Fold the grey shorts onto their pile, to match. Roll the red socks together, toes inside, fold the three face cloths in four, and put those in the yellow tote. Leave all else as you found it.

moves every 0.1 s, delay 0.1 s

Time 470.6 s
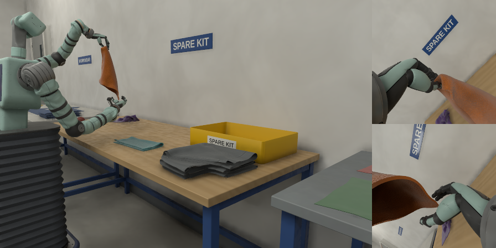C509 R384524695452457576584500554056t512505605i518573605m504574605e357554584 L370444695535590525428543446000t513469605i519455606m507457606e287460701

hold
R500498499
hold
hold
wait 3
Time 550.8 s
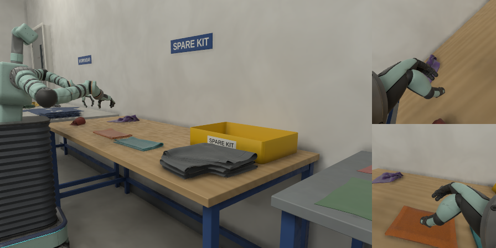C509 R372535667472576558585492551055t512506604i518573605m503574605e336514561 L310542767522597497420516443030t513482604i518439605m504439605e216483785

L507506535502501502500
L507507533502501502500
L508508532503501502500
L510509531503501502500
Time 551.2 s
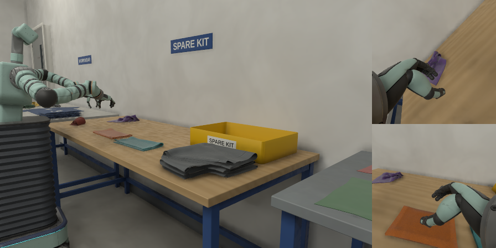C509 R372535667472576558585492551055t512506604i518573605m503574605e336514561 L314546785518598499418515445034t513484604i518438605m504437605e216484785

L512509529502501503500
L513511528502502503500
L513512527502503503500e522505499
L513515526501503504500e526506498
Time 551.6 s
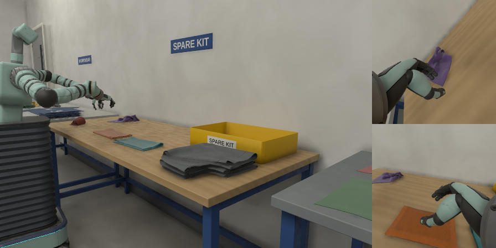C509 R372535667472576558585492551055t512506604i518573605m503574605e336514561 L319552798513599501415512448034t513484604i518438605m504437605e222486785

L514518525501503504500e526508496
L515520524501503503500
L516521523502503503500
L513518518502502503500
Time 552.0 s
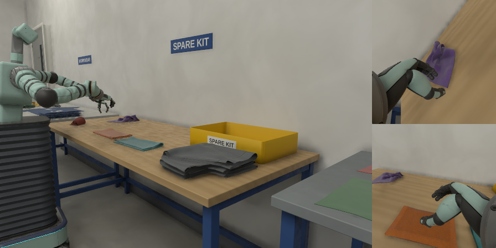C509 R372535667472576558585492551055t512506604i518573605m503574605e336514561 L326560809507600501412507452034t513484604i518438605m504437605e233489784

L509513512501502502500
L504506505
hold
hold
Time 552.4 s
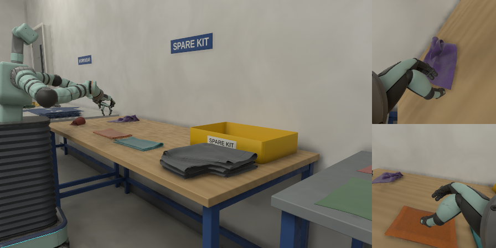C509 R372535667472576558585492551055t512506604i518573605m503574605e336514561 L329566814505600502411505455034t513484604i518438605m504437605e241495782

L501502501500501500500
L505507502500502501500
L508511503500503501500
L509513503500504501500
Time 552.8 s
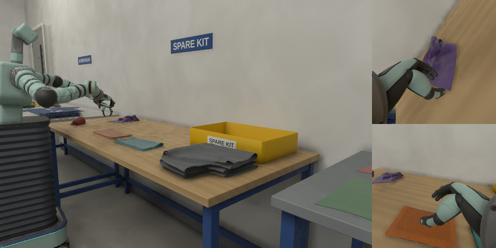C509 R372535667472576558585492551055t512505604i518573605m503574605e336514561 L331568814504600502410504457034t513484604i518438605m504437605e243497781

L508513503500504501500
L506512503500504501500
L504510502500503500500
L502509501500503500500
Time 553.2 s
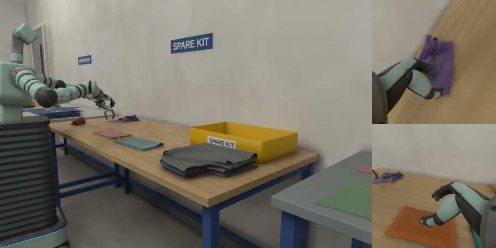C509 R372535667472576558585492551055t512505604i518573605m503574605e336514561 L335574816502600501407502462034t513484604i518438605m504437605e250505776

L501507500
L500506500
L500505499
L499504500
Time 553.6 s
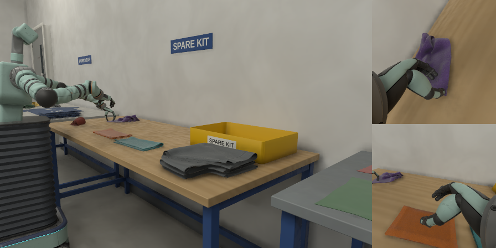C509 R372535667472576558585492551055t512506604i518573605m503574605e336514561 L336578816502600501407502464034t513484604i518438605m504437605e254509773

L499502499
L499501499
hold
Lt500500501i500499501
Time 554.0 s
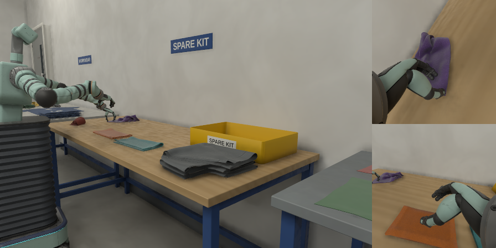C509 R372534667472576558585492551055t512506604i518573605m503574605e336514561 L336579817502600501407502464034t512484604i518438605m504438605e255510771

hold
Lm500499501
Lt500497500i500503500m500502501
Lt500494500i500506500m500505500
Li500507500m500505500
Lt500494500i500507500m500506500
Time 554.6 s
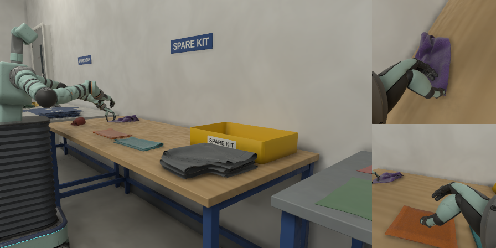C509 R372535667472576558585492551055t512506604i518573605m503574605e336514561 L336579817502600501407502464029t512483605i518441606m504441605e256510771

Lt501494500i500507500m500505500
Lt501494500i500507500m500505500
Lt501494500i500508500m500505500
Lt500493499i500508499m500505500
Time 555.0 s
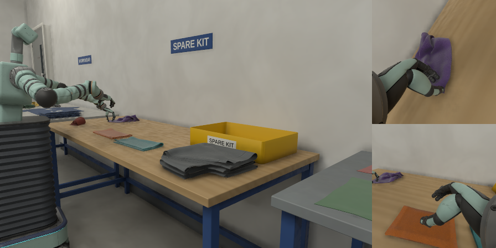C509 R372535667472576558585492551055t512506604i518573605m503574605e336514561 L336579817502600501407502464019t512478605i518447606m504446605e256510771

Lt500493499i500509499m500505500
Lt500493500i500508499m500505500
Lt500495500i500507499m500505500
Lt500494500i500507498m500505500
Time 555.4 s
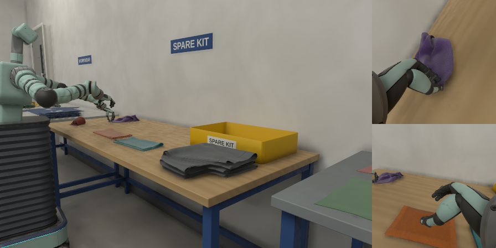C509 R372535667472576558585492551055t512505604i518573605m503574605e336514561 L336579817502600501407503464006t513473605i518456606m504452605e256510771

Lt500498499m500506500
Li499503499m500506500
Lt500496499i499504499m500503499
Lt501483495i498510496m500503497
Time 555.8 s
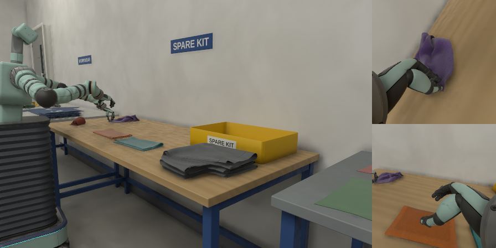C509 R372535667472576558585492551055t512505604i518573605m503574605e336514561 L336578817502600501407503464004t512474605i518458606m504457606e256510771

Lt503473490i497517492m500506496
L497502499t504466484i496522488m501509494
hold
hold
hold
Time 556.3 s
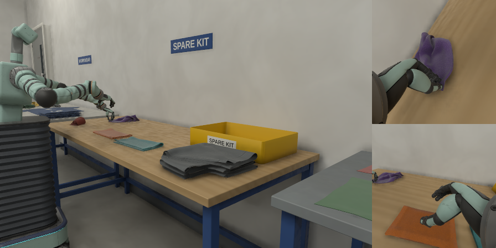C509 R372534667472576558585492551055t512505604i518573605m503574605e336514561 L336579817502600501407502464001t513471605i518459605m505456605e256510771

hold
hold
Lm498509496
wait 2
Lt504467484
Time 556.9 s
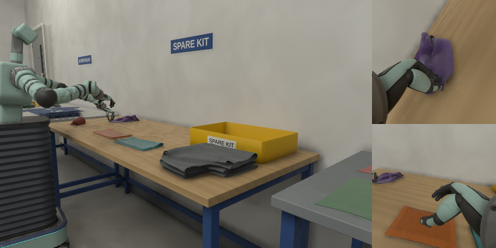C509 R372535667472576558585492551055t512506604i518573605m503574605e336514561 L336579816502600501407502464001t512471605i518459605m505457605e256510771

Lm500509495
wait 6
L498501500
L498499500
L498495500
L498492500
L498488499
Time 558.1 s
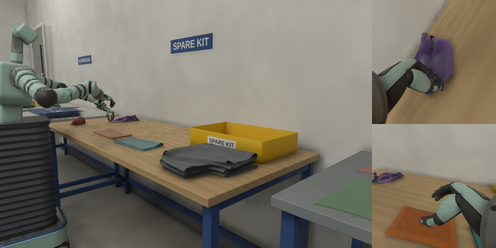C509 R372535667472576558585492551055t512506604i518573605m503574605e336514561 L336578817502600501407502464001t512471605i518459605m505457605e255510772

L498485498
L498483498501499498500
L498482498501498497500
L498480497502498496500e489482510
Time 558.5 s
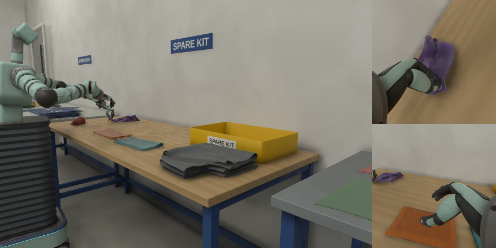C509 R372535667472576558585492552055t512506604i518573605m503574605e336514561 L336573817503600502407504463000t512471605i518459605m504458604e252506775

L499478495502498495500
L499475493502497494500
L499472492502497494500
L499470491501498495500
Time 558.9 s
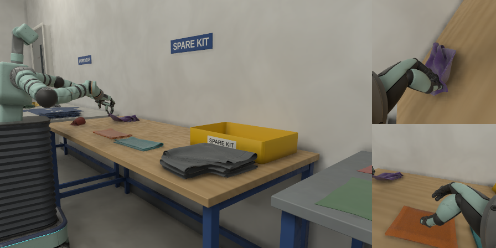C509 R372535667472576558585492552055t512506604i518573605m503574605e336514561 L336564815510599505409512460000t512471605i518459605m504460603e246497780

L499470491501498495500
L499475492502498496500
L500481494501498497500t505476487m500506497
L500489496
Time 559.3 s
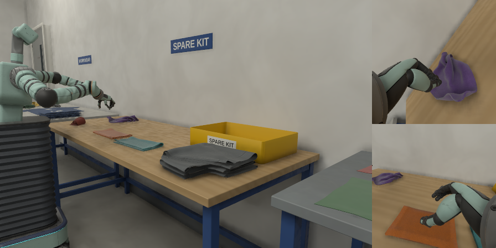C509 R372534667472576558585492552055t512505604i518573605m503574605e336514561 L337552812517598509412520458000t511462603i518464603m504460603e240489782

hold
Lt505477487i498513492
hold
L498499500500501499500
